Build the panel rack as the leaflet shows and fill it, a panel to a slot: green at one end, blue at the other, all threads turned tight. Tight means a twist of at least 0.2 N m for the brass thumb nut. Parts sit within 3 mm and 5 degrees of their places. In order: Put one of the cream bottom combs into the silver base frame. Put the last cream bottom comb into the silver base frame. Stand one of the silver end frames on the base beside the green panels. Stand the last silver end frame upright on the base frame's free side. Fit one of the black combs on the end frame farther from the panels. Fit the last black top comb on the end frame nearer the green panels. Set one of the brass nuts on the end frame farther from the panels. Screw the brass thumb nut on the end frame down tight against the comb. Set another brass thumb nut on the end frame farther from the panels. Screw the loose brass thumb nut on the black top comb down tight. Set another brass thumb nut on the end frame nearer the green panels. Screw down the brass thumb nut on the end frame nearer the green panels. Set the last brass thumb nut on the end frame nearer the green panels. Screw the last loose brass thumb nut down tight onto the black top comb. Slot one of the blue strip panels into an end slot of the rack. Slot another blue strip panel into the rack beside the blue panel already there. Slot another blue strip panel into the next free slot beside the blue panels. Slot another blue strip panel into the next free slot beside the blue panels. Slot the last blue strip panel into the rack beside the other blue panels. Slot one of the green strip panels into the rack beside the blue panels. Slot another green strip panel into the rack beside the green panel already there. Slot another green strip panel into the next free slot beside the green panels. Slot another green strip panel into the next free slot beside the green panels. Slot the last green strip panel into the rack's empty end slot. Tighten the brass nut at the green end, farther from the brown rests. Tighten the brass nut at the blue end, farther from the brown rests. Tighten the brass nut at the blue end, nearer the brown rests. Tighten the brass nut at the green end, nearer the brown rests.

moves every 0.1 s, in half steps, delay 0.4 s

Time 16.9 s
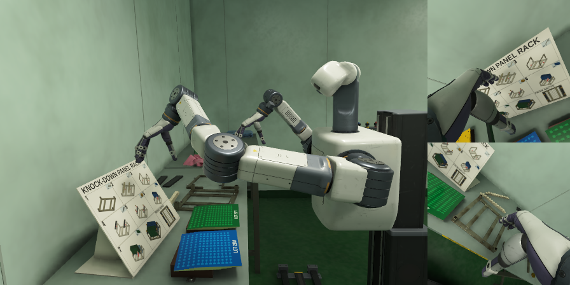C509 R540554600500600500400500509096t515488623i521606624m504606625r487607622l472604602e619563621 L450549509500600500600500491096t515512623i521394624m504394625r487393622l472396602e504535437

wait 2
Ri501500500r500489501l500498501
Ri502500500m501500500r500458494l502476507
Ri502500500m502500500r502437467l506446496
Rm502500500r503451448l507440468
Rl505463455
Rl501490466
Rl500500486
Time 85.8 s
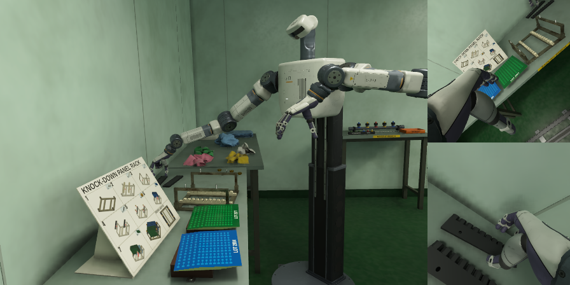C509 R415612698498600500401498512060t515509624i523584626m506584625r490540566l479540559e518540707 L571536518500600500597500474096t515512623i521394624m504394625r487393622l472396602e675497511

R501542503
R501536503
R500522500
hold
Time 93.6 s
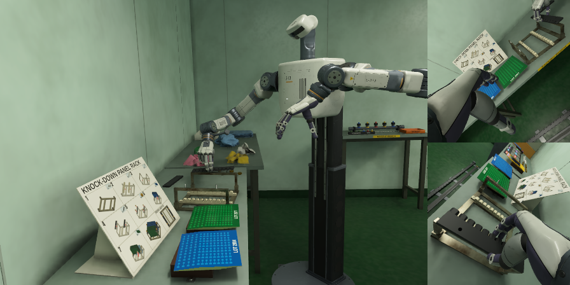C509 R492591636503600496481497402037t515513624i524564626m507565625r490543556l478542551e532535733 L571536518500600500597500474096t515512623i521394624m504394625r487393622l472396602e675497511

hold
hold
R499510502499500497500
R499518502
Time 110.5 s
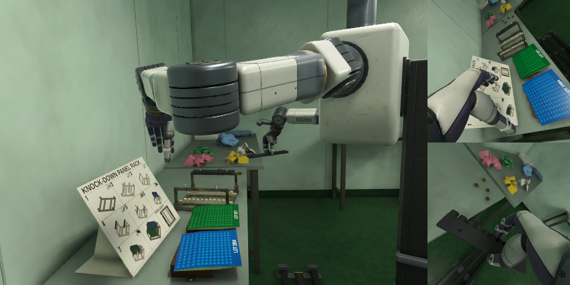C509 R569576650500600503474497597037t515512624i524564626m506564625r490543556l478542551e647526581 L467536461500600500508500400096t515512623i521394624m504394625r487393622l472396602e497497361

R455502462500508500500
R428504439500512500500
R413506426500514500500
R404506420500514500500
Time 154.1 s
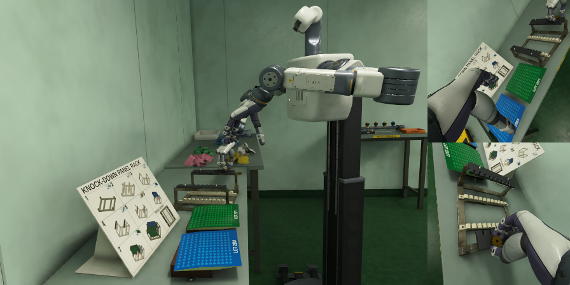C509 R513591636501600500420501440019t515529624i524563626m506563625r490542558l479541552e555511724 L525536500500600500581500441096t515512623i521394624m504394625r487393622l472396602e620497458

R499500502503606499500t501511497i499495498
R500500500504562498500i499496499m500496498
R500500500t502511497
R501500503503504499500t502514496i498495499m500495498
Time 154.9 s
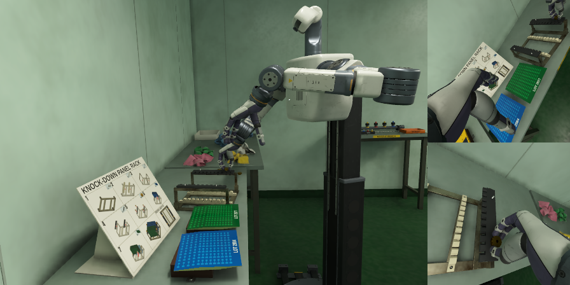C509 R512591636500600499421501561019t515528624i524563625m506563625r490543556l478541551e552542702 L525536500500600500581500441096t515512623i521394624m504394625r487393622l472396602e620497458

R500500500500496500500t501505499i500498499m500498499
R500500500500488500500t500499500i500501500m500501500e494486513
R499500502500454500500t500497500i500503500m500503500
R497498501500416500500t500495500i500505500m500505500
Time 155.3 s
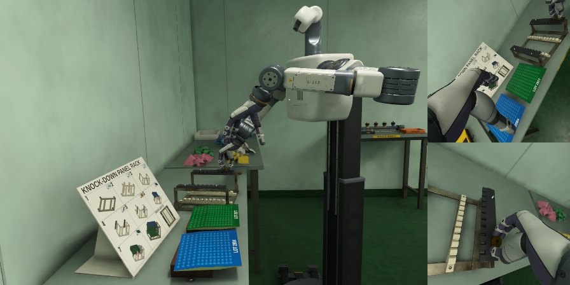C509 R512591636500600500421500561019t515529624i523563625m506563625r490543556l478541551e552542702 L525536500500600500581500441096t515512623i521394624m504394625r487393622l472396602e620497458

R500498500500392500500t500494500i500507500m500507500r500499502l500499503
R502498501498384499500i500505500m500505500r500497504
R503498499498382499500t500499500r500498506l501498506
R502498501498382499500t500501500r500499503l501499504
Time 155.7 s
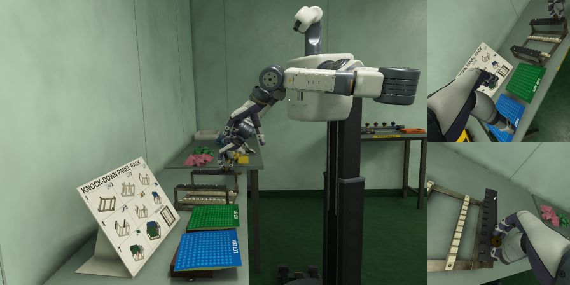C509 R512591636500600500414500550023t515526624i524564625m506565625r490543556l478541551e551539705 L525536500500600500581500441096t515512623i521394624m504394625r487393622l472396602e620497458

R502500501498394499500r500500502l500500502e502418533
R500498500497408501500r500500502l500500502
R498498499497422501500
R500498500497432501500r500500502
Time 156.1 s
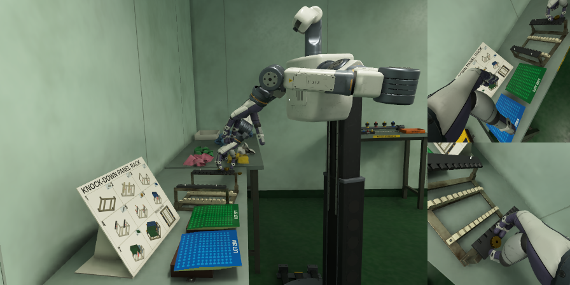C509 R512591636501600501403501476035t515521624i524571625m506571625r490540560l478540554e554520720 L525536501500600500581500441096t515512623i521394624m504394625r487393622l472396602e620497458

R499498502498438499500r500500502l500500502
R499498502500442500500r500500502
R498500499500440500500
R499500497500438500500l501500500
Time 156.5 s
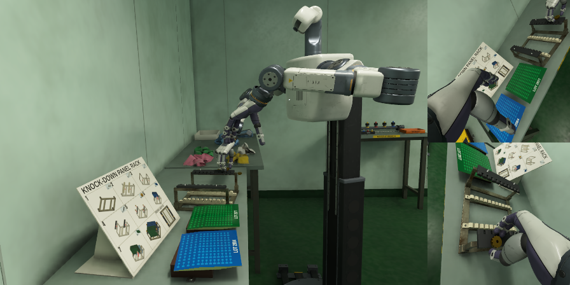C509 R513591636501600501438501421034t515522624i524571625m506571625r490540563l478539558e554507725 L525536500500600500581500441096t515512623i521394624m504394625r487393622l472396602e620497458

R501500498498430499500
R501500498498416499500
R501498498498402499500
R501500498498390499500
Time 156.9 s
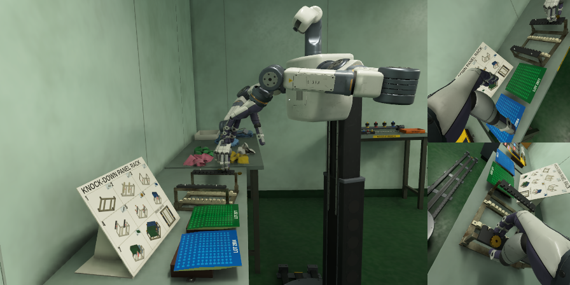C509 R512591636500600501475501403034t515522624i524571625m506571625r490540566l478539560e550504724 L525536500500600500581500441096t515512623i521394624m504394625r487393622l472396602e620497458

R501500498500384500500e434524438
R500500500500382500500
R500500500500382500500
R500502500500382500500e439514422
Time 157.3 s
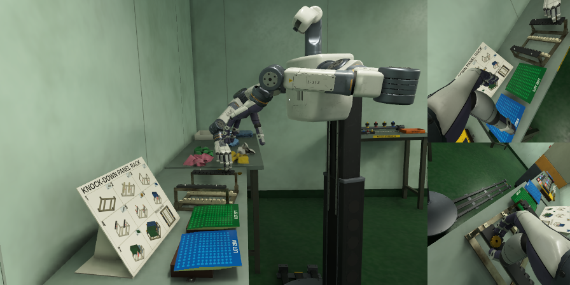C509 R513591636500600501530501405034t515522624i524571625m506571625r490540566l479539560e543507718 L525536501500600500581500441096t515512623i521394624m504394625r487393622l472396602e620497458

R502504501502382501500
R499502502502382501500
R499502502502404501500
R499502502502446501500e478496468
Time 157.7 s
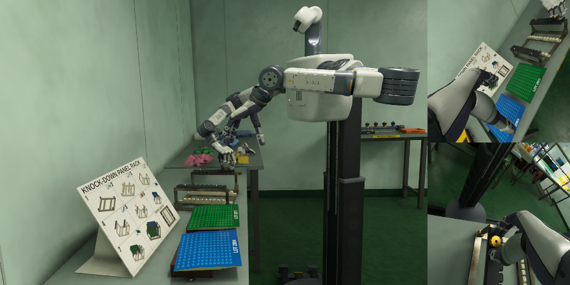C509 R513591636500600499589500455034t515522624i524571625m506571625r490540566l479539560e531512705 L525536500500600500581500441096t515512623i521394624m504394625r487393622l472396602e620497458

hold
hold
R500500500502500501500
hold
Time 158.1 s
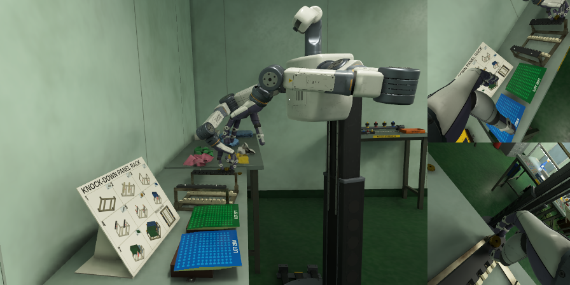C509 R513591636500600499595500530034t515522624i524571625m506571625r490540566l479539560e522514692 L525536500500600500581500441096t515512623i521394624m504394625r487393622l472396602e620497458

Rt500505500i500496500m500495500
R500500500
Rt500505500i500496500m500495500
R501500503t500504500i500496500m500495500
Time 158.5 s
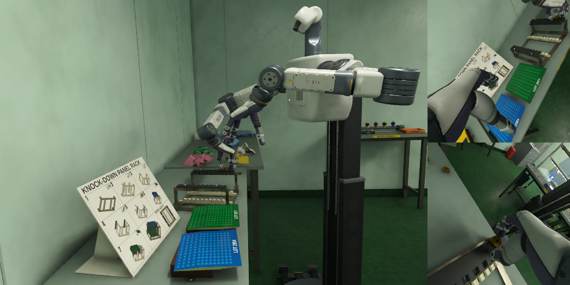C509 R513591636500600500593500538034t515522624i524571625m506571625r490540566l479539560e520513691 L525536501500600500581500441096t515512623i521394624m504394625r487393622l472396602e620497458

R501500503500504500500t500500499i500501500m500499500
R500500500500526500500t501511497i499496499m500496498r500500499l500500499
R500500500500558500500t503525491i498489497m500490495r500500497l500500497
R500500500500588500500m500489495
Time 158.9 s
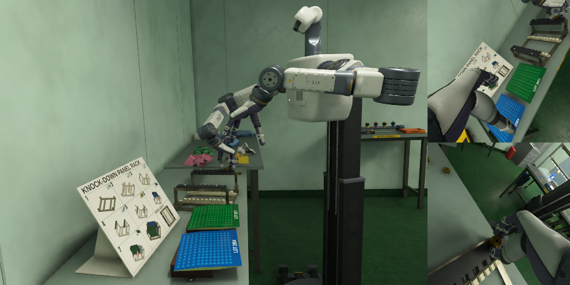C509 R513591636499600500593500538025t515527624i524567625m506566625r490540566l479539560e520513691 L525536500500600500581500441096t515512623i521394624m504394625r487393622l472396602e620497458

R502500501498608499500t503526490i498487496m499487495r500500497l501500497e544496564
R502500501498620499500t504530488i498485495m499486494r500500497
R503500499500622500500t505533485i498483494m499485493l501501498
R503500499500624500500t506534484i498483493m500486493r500500497l500500498
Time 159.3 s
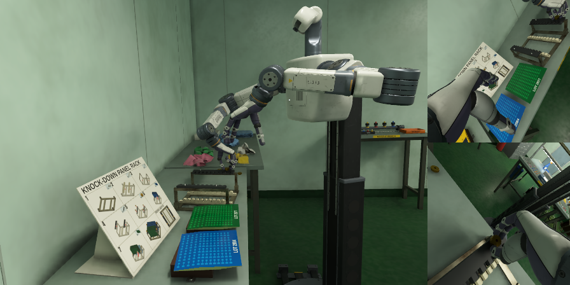C509 R512591636499600501598501520019t515530624i523565625m506564625r490540564l479539558e522513694 L525536500500600500581500441096t515512623i521394624m504394625r487393622l472396602e620497458

R503500499499622502500t506535484i497481493m500485493l500500498e569470573
R503500499499616502500t506532486i497483494m501487494r499501497l500500498
R503500499499606502500t505529489i498484495m501488496l500501498
R503500499497594501500t505526490i498486496m500490496
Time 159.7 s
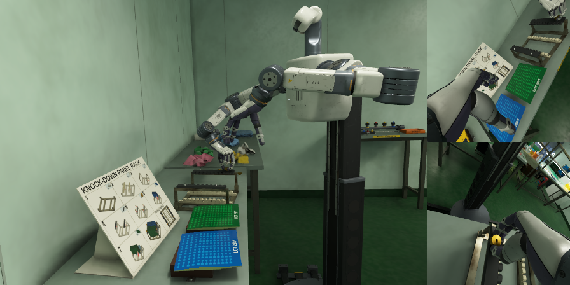C509 R512591636500600501583501445017t514531623i524565625m505562624r491540561l479540555e532512707 L525536501500600500581500441096t515512623i521394624m504394625r487393622l472396602e620497458

R503500499497580501500t505522493i498488497m500491497r500501498l500501499
R503500499500568500500t504516495i498491497m500493497l500501499
R502502497500562500500t504513497i498492498m500495499r500501499
R502502497500558500500t503510497i498493498m500496499r500502499
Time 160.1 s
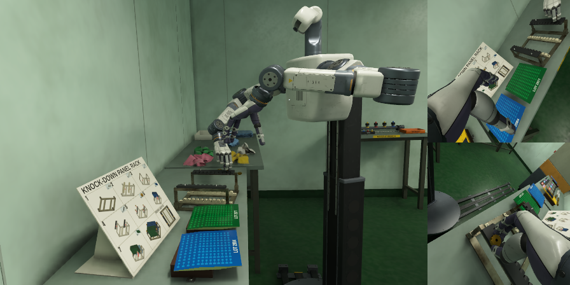C509 R512591636500600501519501402017t513531623i524565625m506562624r490541558l479540552e544507720 L525536500500600501581500441096t515512623i521394624m504394625r487393622l472396602e620497458

R504500498499558502500t503511497
R503502499500564500500t503512497i499492498
R503502499500572500500t504516495i499490497m500493497
R501502498502584501500t504519494i498489497m500492497
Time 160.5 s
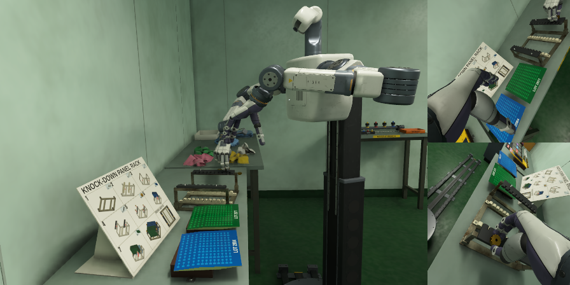C509 R512591636501600501469501405018t514530624i524565625m506562625r490542556l478541551e550504724 L525536500500600500581500441096t515512623i521394624m504394625r487393622l472396602e620497458

R501502498501602503500
R499500497501616503500t504519494
R498500499501622503500
R497500501502624501500
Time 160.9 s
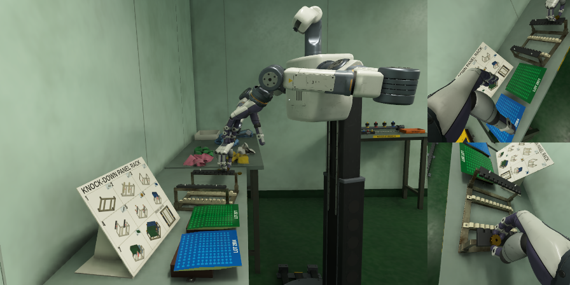C509 R512591636501600500432501427018t514530624i524565625m506562625r490543556l478542551e554508725 L525536500500600500581500441096t515512623i521394624m504394625r487393622l472396602e620497458

R499502502502626501500t503518495m500494498
R499500502503610499500t502518495i498490497m500496498e481594407
R498500499503568499500t502517495i499492497m500497499
R497500501503526499500t503514496i499493498m500498499
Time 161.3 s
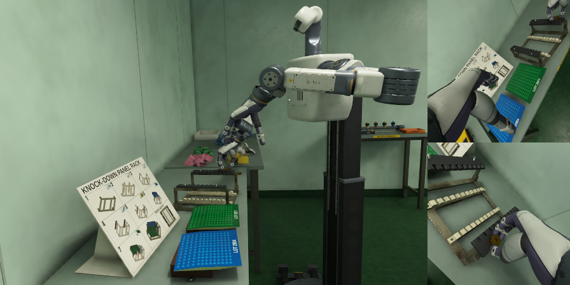C509 R513591636500600499400500493018t515530624i524565625m506561625r490543556l478542551e554524718 L525536500500600500581500441096t515512623i521394624m504394625r487393622l472396602e620497458

Rt504513496i499494498m500498499
hold
Rt504515496i499493498m500497499
R497500498t503515496
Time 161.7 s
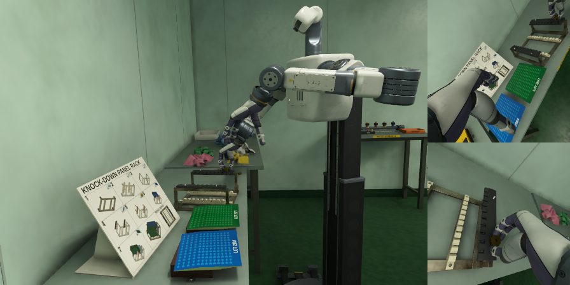C509 R513591636500600499419501559018t514529624i524564625m506561625r490543556l478542551e551541703 L525536500500600500581500441096t515512623i521394624m504394625r487393622l472396602e620497458

R497500498500494500500t501506499i499497500m500499500
R496500499500486500500t500499500i500501500m500501500
R497500501500454500500t500497500i500503500m500503500
R497500501500416500500t500496500i500505500m500505500
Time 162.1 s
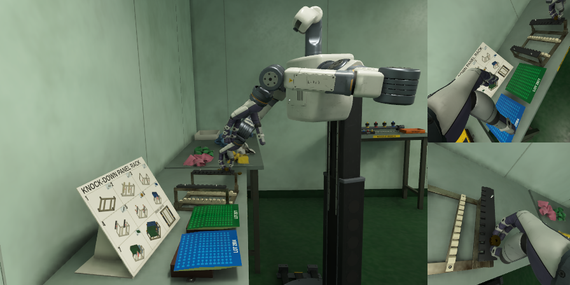C509 R513591637500600499421500561019t515529624i524564625m506562625r490543556l478542551e551542702 L525536501500600500581500441096t515512623i521394624m504394625r487393622l472396602e620497458

R499500502500390500500t500495500i500505500m500508500r500498504l500500502e512398586
R502498501500382500500m500506500l500499503
R503498499500380500500t500498500r500498507l501497504
R503498499500382500500r500500504l501498505
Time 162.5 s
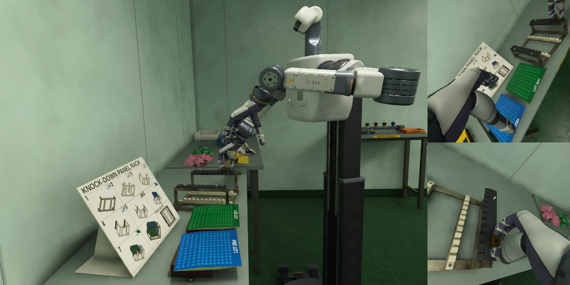C509 R512591636500600499414500551023t515526625i524566625m506563625r490543556l478542551e551539705 L525536500500600500581500441096t515512623i521394624m504394625r487393622l472396602e620497458

R501498498498394499500t500501500r500500504l500500503
R500498500497408501500l500500503
R500498500497420501500r500500502
R499498502497430501500
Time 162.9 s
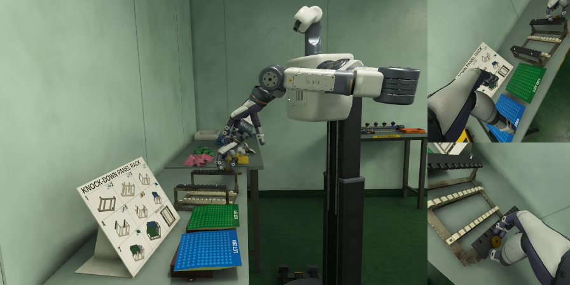C509 R512591636501600501403501475033t515522625i524570625m506570625r490541560l478540554e554520721 L525536501500600500581500441096t515512623i521394624m504394625r487393622l472396602e620497458

R498498499498438499500r500499501l500500501
R498498499500442500500r500499501
R498500499500442500500
R500500500500440500500
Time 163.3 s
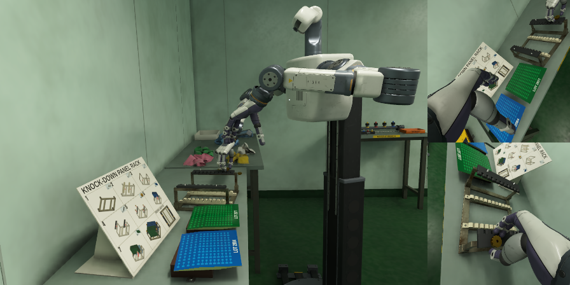C509 R513591636501600501438501421033t515523625i524570625m506571625r490541564l478539558e554508725 L525536500500600500581500441096t515512623i521394624m504394625r487393622l472396602e620497458

R501500498498428499500
R504500498498414499500e461516471
R501498498498402499500
R499498497500392500500
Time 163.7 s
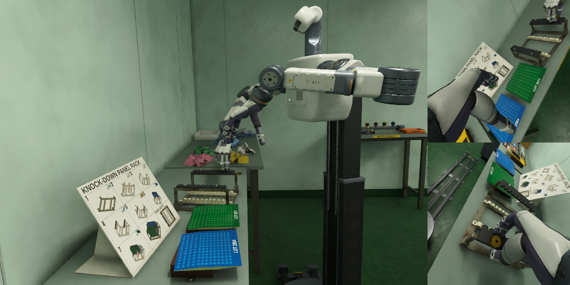C509 R512591636500600501475501403033t515523625i524570625m506571625r490540566l478539559e550504724 L525536500500600500581500441096t515512623i521394624m504394625r487393622l472396602e620497458

R499500497500384500500e435528436
R501500498500382500500
R502502501500382500500e433514425
R502502501501382498500
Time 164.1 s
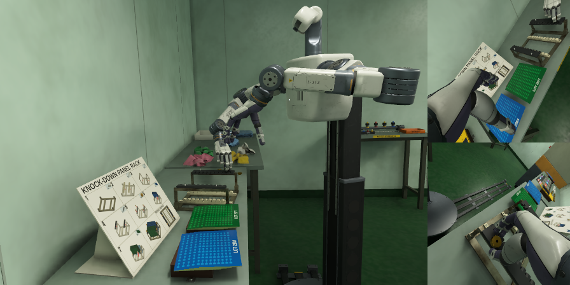C509 R513591636500600501530501405033t515523625i524570625m506571625r490540566l478539559e543507718 L525536501500600500581500441096t515512623i521394624m504394625r487393622l472396602e620497458

R499502502503382499500
R499502502502382501500
R500502500502402501500e463498444
R500502500502446501500
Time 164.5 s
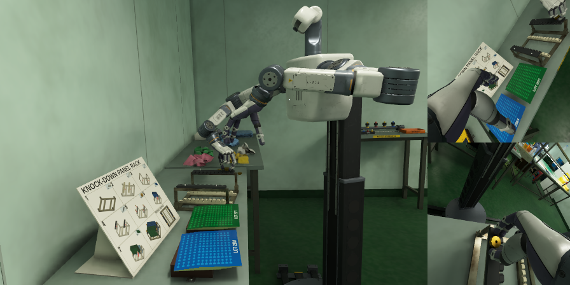C509 R513591636500600500589500455033t515523625i524570625m506571625r490540566l478539559e530512705 L525536500500600500581500441096t515512623i521394624m504394625r487393622l472396602e620497458

hold
hold
R499500502
Rt500505500i500496500m501496500
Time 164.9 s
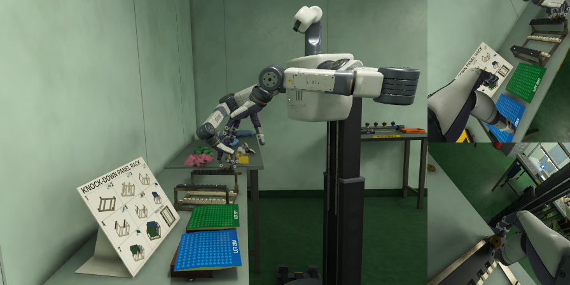C509 R513591636500600499595500531033t515523625i524570625m506571625r490540566l478539559e521513692 L525536500500600500581500441096t515512623i521394624m504394625r487393622l472396602e620497458

Rt500506500i500495500
R500500500500498500500i500495500m500496500
Rt500502500i500496500m500496500
R502500501500504500500t500504499i500499500m500499500
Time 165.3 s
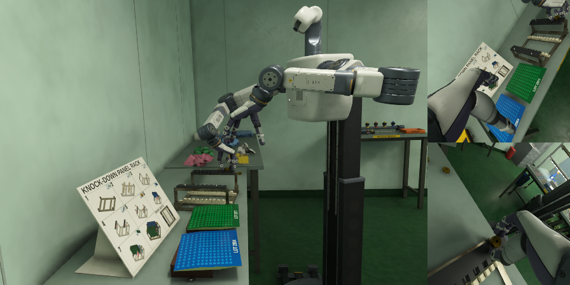C509 R513591636500600500593500538033t515523625i524570625m506571625r490540566l478539559e520513691 L525536501500600500581500441096t515512623i521394624m504394625r487393622l472396602e620497458

R502500501500530500500t502520493i498492497m500493497r500500499l501500499
R500500500500560500500t504535485i497484494m499486493r500500497l501500497
R500500500500590500500t505540480i497480492m499482491
R503500499500608500500t506539480i497480492r500500497l501500497e544496564
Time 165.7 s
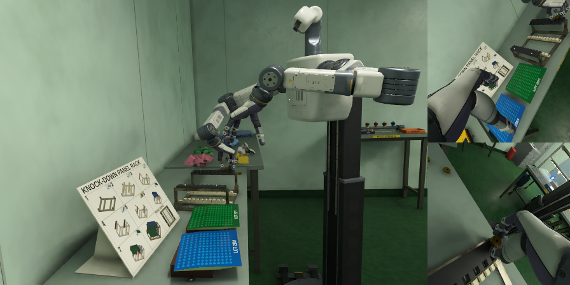C509 R513591636500600500592500539023t515527625i524565625m506566625r490540566l478539559e520513691 L525536500500600500581500441096t515512623i521394624m504394625r487393622l472396602e620497458

R503500499500620500500i497479492m499481492r500500497l501501498
R503500499500622500500t508537482i497481493m499482492l501501498
R503500499500624500500t508533485i497483494m499484493r500500497l500500498e566480577
R501500498499622502500t508528489i497487496m499487495l500500498
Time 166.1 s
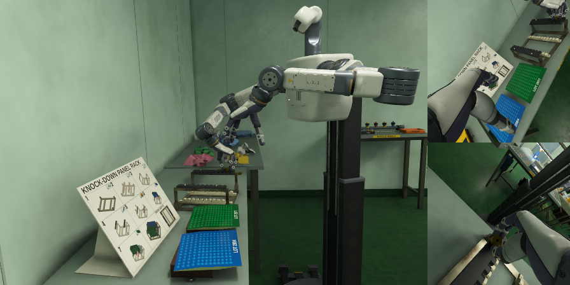C509 R512592636500600501600500503018t514531623i524564625m506564624r490540563l479539557e524513696 L524536500500600500581500441096t515512623i521394624m504394625r487393622l472396602e620497458

R500500500499616502500t507523492i498489497m499490497r500501497l500500498
R500500500499604502500t506519494i498491497m499492497l500501498
R500502500499592502500t505516495i498492497m500493497
R500502500499578502500t504513496r499501499
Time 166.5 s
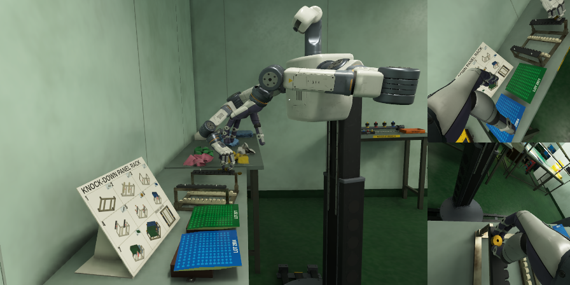C509 R513592636500600501570501428017t512531623i524563625m507565624r491540560l479540554e535511711 L525536500500600500581500441096t515512623i521394624m504394625r487393622l472396602e620497458

R500500500499568502500t503516495i499491497l500501499
R501500498497562501500t503524491i498486496m499489496r499501499
R501500498498560499500t504533486i497482494m499485494r500502499
R501500498500560500500t505534485
